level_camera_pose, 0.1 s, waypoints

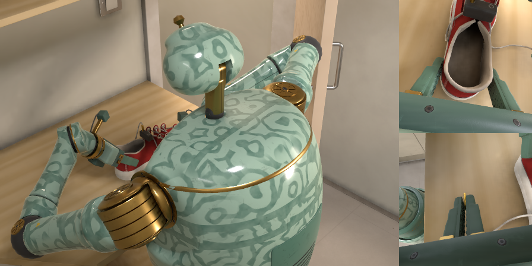R -78 994 1248, -53 68 -50, -74 -8 67, 5. L -221 982 1296, 52 67 53, 71 0 -71, 63. Base. Camera 1041, -1 57 82, 100 1 0
R481748562447568450426492567005 L445746574552567553571500429063 B500500500

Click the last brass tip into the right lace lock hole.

R481744562452575454421486560000 L445746574552567553571501429054
